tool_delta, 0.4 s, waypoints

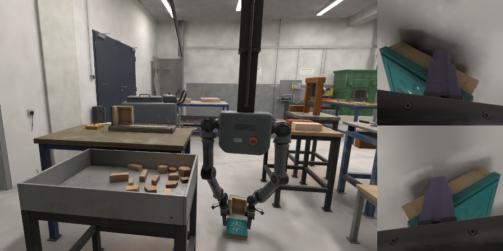R 488 1091 1495, -18 93 -32, -10 -34 -93, 0. L 307 1091 1528, 6 93 -36, 24 34 91, 0. Base. Camera 1141, 0 18 98, 100 -1 0

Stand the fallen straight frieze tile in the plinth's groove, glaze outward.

R491480469526500496501 L493520470475501503500 B500500500
